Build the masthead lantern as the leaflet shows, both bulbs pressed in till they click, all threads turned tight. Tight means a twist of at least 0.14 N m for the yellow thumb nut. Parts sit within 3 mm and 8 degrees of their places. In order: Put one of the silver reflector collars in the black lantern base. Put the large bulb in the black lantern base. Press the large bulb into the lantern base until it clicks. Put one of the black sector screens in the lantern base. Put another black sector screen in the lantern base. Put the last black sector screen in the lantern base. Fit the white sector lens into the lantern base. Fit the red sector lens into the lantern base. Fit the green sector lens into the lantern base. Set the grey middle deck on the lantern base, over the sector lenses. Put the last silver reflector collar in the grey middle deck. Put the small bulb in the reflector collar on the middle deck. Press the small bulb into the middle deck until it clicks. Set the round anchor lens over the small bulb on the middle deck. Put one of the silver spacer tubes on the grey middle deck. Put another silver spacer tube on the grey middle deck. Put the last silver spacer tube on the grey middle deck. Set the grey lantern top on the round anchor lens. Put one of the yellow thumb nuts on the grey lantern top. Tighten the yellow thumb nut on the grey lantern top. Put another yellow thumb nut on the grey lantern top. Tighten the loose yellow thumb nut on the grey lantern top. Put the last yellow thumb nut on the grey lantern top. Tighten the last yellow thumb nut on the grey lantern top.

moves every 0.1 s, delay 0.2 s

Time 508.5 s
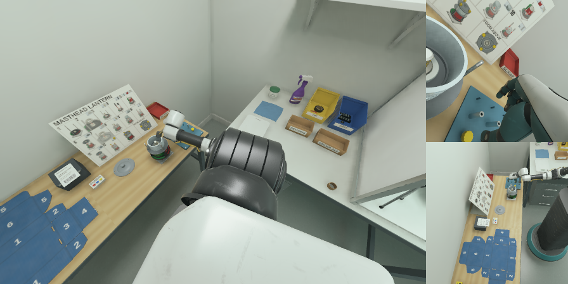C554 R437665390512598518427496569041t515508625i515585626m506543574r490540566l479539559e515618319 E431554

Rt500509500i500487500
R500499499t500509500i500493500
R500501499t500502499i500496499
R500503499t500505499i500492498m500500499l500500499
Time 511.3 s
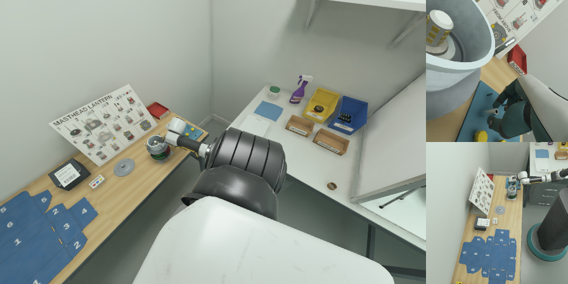C554 R437676390512598518427496569005t515533624i515561625m506543574r490540566l478539560e511621315 E431554

Rt500501499i500498499
Rt501506498i501494498m500500499r500500499l501500499
Rt502510496i502490496m500500497r500500497l501500497
R500493499t502511496i502490496
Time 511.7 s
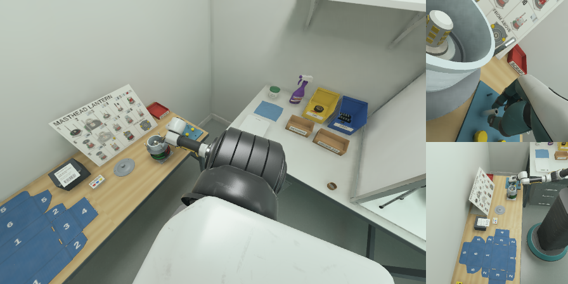C554 R437676390512598518427496569002t515534624i516558626m506543574r490540566l478539560e511621315 E431554

R500484499t501511497m500500497r500500497l501500497
R500470499i501490497m500500497r500500497
R499456498500499500500m500500497r500500497l500500498
R496445496500497500500t502511497m500500497r500500497l500500498
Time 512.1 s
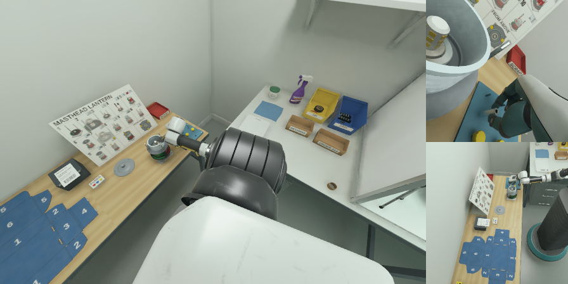C554 R437674390511598518427496569000t515535623i517557625m506544571r490540563l479539557e512621316 E431554

R493439491500493500500
R486442482500486500500i502490496m500500497r500501497l500501498
R478449473499478500500
R473460468499473500500m500500497l500501498
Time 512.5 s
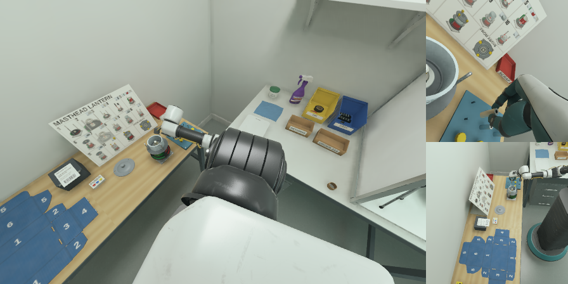C554 R435655389510598519425495565000t514536624i516557625m506544568r490540559l479539554e518615323 E431554

R471469468500472500500
R476483473500477500500m500501498r499501499l500501499
R483495481500485500500
R492502490499492500500
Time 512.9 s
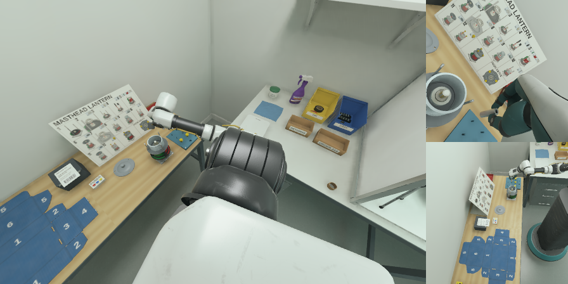C554 R426638378504598521407496537000t514536624i517557625m507544564r490541557l479541552e517611328 E431554

Rt503511497r500502499
hold
hold
hold
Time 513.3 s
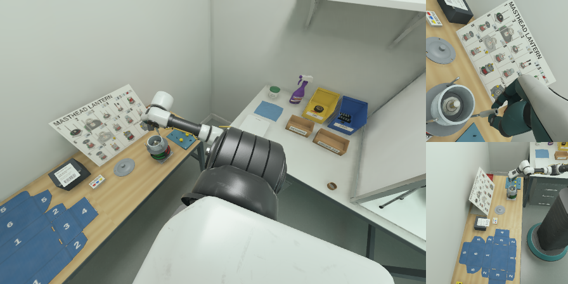C554 R421637373501598521403496523000t515536624i517557625m507545563r490542556l478541551e515612327 E431554

hold
hold
hold
R500499499
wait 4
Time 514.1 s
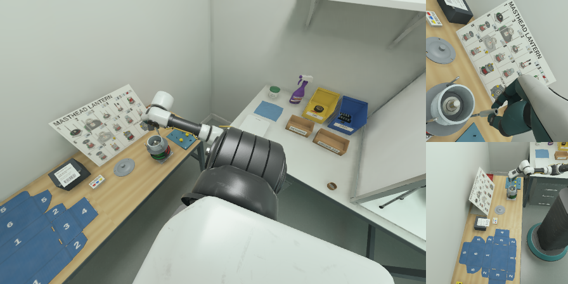C554 R421638373501598521403496523000t515536624i517557625m507545563r490543556l478541551e515612327 E431554

R500499499499500499500
R500500500
R499502500
R499504499
R500505498
R500505498
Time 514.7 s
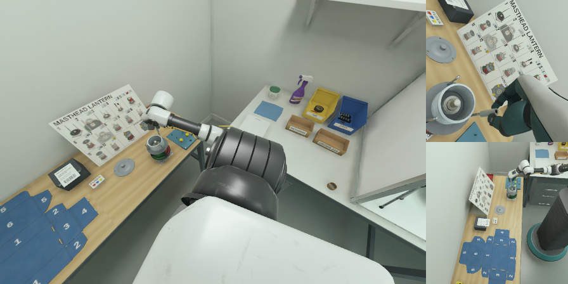C554 R421638373502598520403497523000t515536624i517557625m507545563r490543556l478541551e514612327 E431554

R500505499
R500505499
R500503499
hold
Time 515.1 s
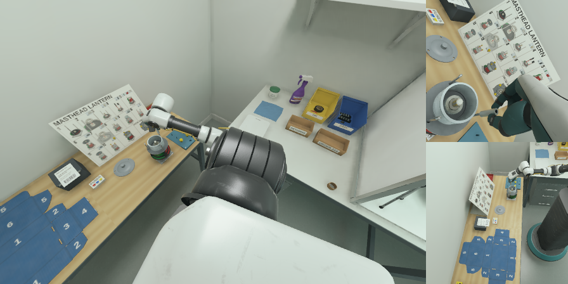C554 R421641373501598520403497523000t515536624i517557625m507545563r490543556l478541551e514613326 E431554

hold
R500500499
R500506499
R500513499t503511496i501491497
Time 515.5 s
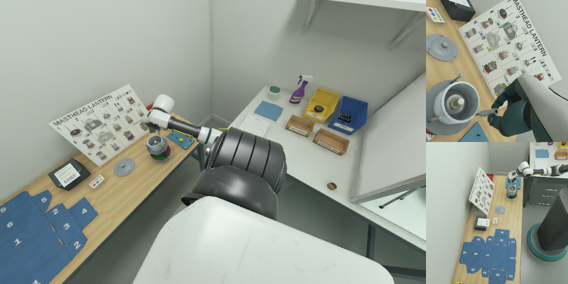C554 R421642373501598520403497523000t515536624i517557625m507545563r490543556l478541551e514614325 E431554

R500517499
R499518499
R499517498
R499515499
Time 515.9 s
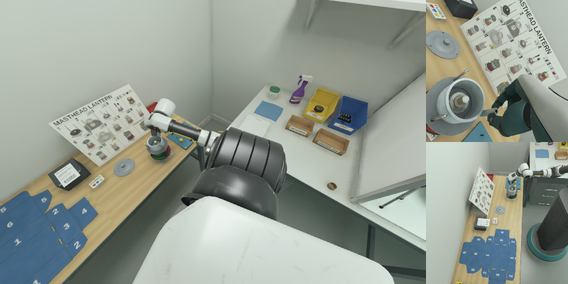C554 R421648373502598520403497523000t516536624i516557625m507545563r490543556l478541551e514615323 E431554

R500508499
R500502499
hold
hold
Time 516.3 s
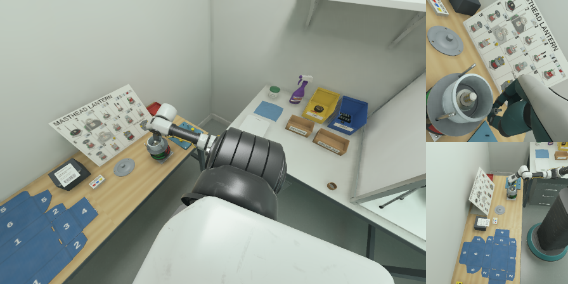C554 R421653373502598520403497523000t517536624i516557625m507545563r490543556l478541551e513618321 E431554

Rt501505498i501495498
Rt500499500i500499500
Rt500498500i500502500
Rt500496500i499504500
Rt500494500i499507500m500500502r500499502l500499502
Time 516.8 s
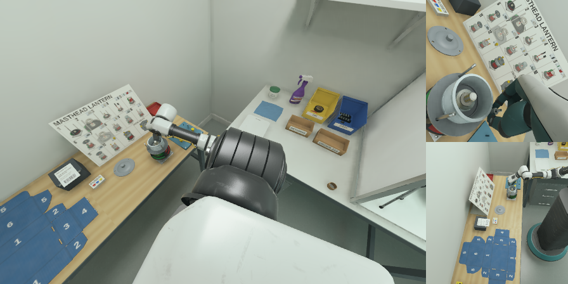C554 R421653373501598520403497523002t516534624i516558625m507545563r490543556l478541551e513618320 E431554

Rt499495500m500501504r500500504l500499504
Rm500500505r500499503l500499503
Rm500499507r500497504l501499505
Rr500498504
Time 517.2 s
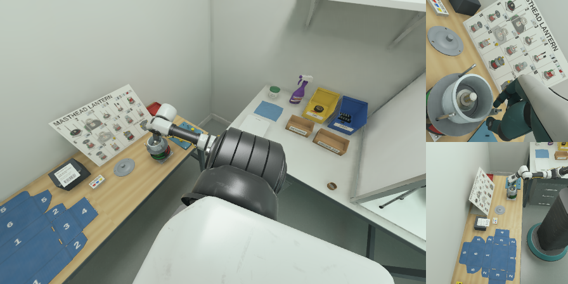C554 R421653373501598520403497523011t516529624i515565625m507545566r490542559l478540554e513618320 E431554

Rm500499504r500498504l501499504
R500494499r500500502l500500502
R500486499m499500502r500500502l500500501
R502483502500499500500
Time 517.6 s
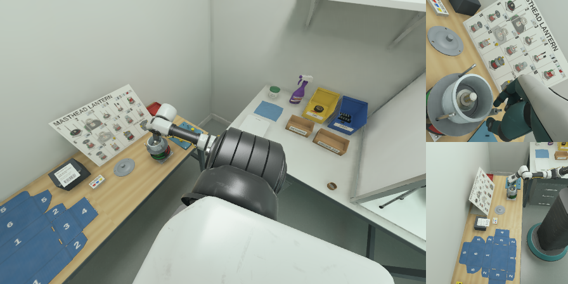C554 R421653373501598520403497523011t516528624i515566625m507544572r490540564l479539559e513618320 E431554

R506487507500496500500m500500501r500500502
R513498514500492500500
R521510523500487500500
R529519530500483500500
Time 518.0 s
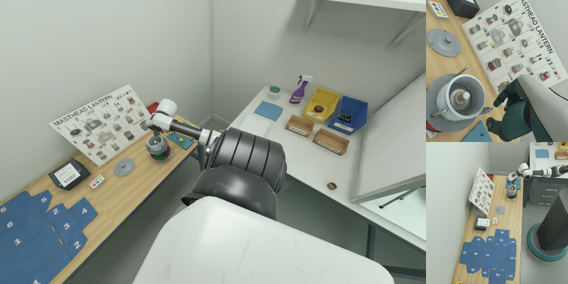C554 R423648375501598520402497520011t516528624i515566626m506543574r490540566l478539559e515615324 E431554

R533523536501480500500
R535524539501479501500
R533523538500480501500
R528519533500482501500
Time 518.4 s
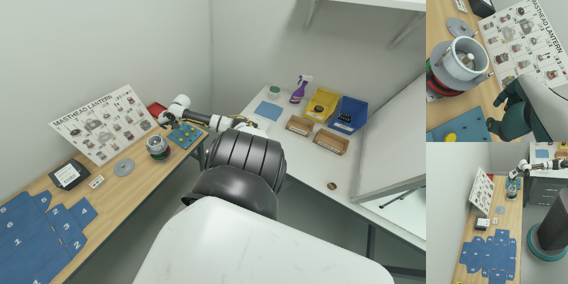C554 R434657388496598520400497496011t515528624i515566625m507543574r490540566l479539559e524603334 E431554

R521515524500486501500
R514509514501490501500
hold
hold
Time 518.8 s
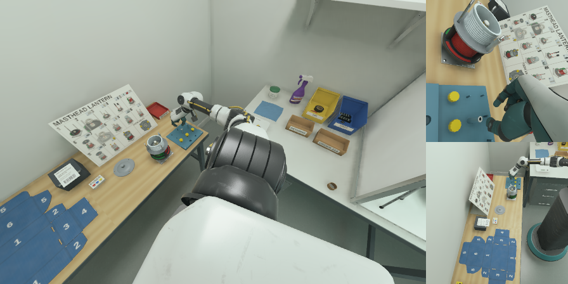C554 R444665400491598519403496474011t515528624i515566625m507543574r490540566l479539559e520598339 E431554

R500498498500500499500
hold
hold
R500510499
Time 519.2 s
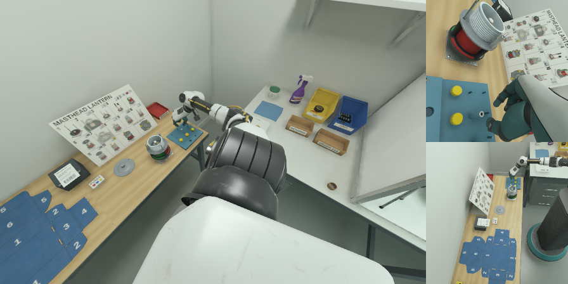C554 R445665401490598519404496472011t515528624i515566625m507543574r490540566l479539559e518598339 E431554

R500521499
R500527498
R499524498
R499514498
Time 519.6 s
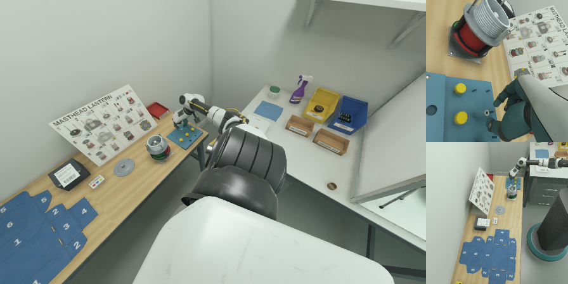C554 R445671401490598519404496472011t515528624i515566626m507543574r490540566l479539559e515600338 E431554

R500504498
hold
hold
hold
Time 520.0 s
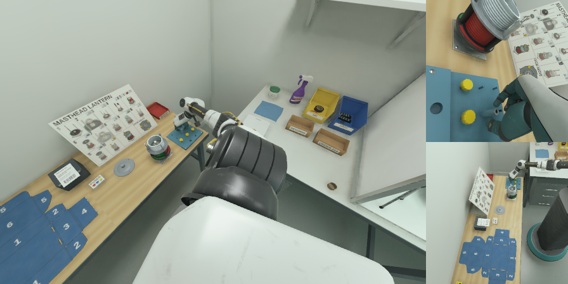C554 R445677401490598519404496472011t515528624i515566625m507543574r490540566l479539559e510602337 E431554

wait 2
R500497498
hold
R501497498
R501497498
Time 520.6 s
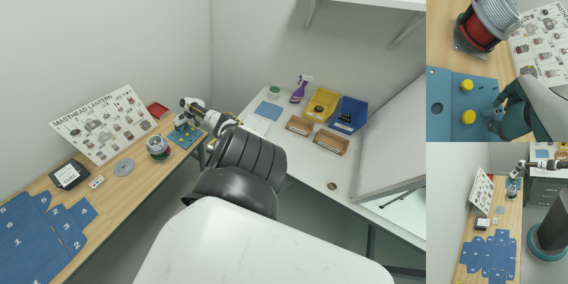C554 R445677401490598519404496472011t515528624i515566625m507543574r490540566l479539559e510602337 E431554

hold
hold
Rt499503501i500495500
hold
Rt500504500i501494500
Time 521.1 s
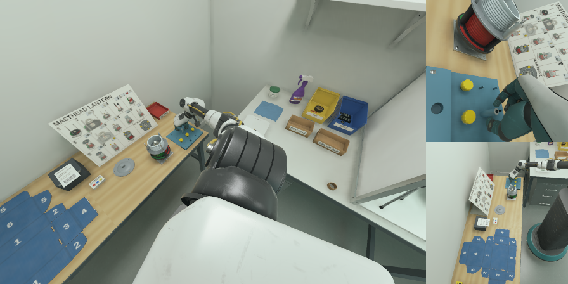C554 R445676401490598519404496472011t515528624i515566625m507543574r490540566l479539559e510602337 E431554

Rt500506500i501494500
Ri500494500
Rt500505500i500494500
Rt501503499i501496499
